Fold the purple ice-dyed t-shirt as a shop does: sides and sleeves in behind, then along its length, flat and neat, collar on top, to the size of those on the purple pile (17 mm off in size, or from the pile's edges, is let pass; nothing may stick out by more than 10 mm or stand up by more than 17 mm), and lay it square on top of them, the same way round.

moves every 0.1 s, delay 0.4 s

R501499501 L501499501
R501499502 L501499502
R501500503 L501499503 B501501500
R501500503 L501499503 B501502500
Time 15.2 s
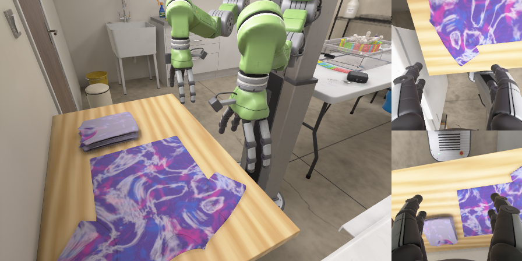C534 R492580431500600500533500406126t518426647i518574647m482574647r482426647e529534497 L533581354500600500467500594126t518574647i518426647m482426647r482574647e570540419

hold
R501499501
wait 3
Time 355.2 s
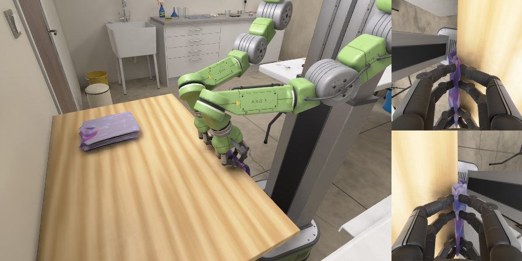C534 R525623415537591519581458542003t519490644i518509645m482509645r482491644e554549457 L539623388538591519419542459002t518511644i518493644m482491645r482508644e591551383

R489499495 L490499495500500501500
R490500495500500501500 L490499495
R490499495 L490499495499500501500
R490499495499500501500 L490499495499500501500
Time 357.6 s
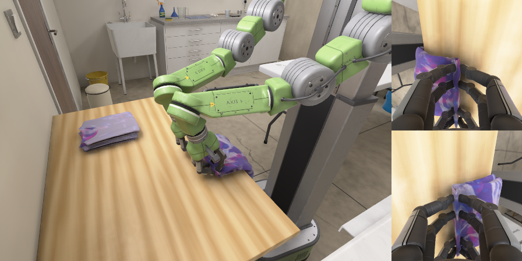C534 R505622405532593517583463543003t519490644i518509645m482509645r482491644e539544445 L519623378532593516417536457002t518511644i518493644m482491645r482509644e574550380

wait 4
B503500500
B512502500
B524503500
B535505500
L496502498 B543506500
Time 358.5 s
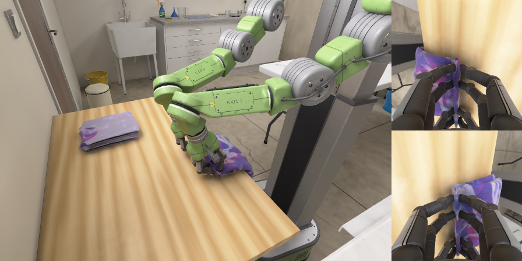C534 R505622405532593517583463543003t519490644i518509645m482509645r482491644e539544445 L519623378532593516417536457002t518511644i518493644m482491645r482509644e574550380

B548507500
R499501499 B548506500
B544505500
B537505500
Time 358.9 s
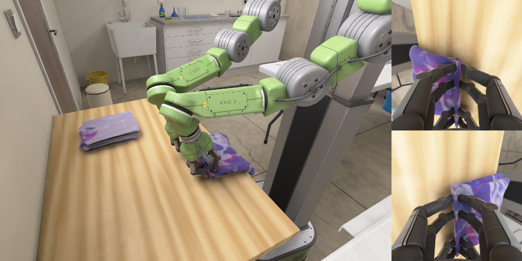C534 R499622402532593517583464543003t519490644i518509645m482509645r482491644e532544441 L513622375532593516417536457002t518511644i518493644m482491645r482509644e566550376

B527504500
B515502500
hold
hold
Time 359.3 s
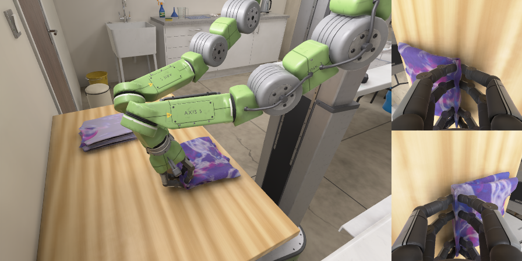C534 R479623391533593517583463542003t519490644i518509645m482509645r482491644e514544433 L493623365533593516417537457002t518511644i518493644m482491645r482509644e549550367

hold
hold
hold
hold
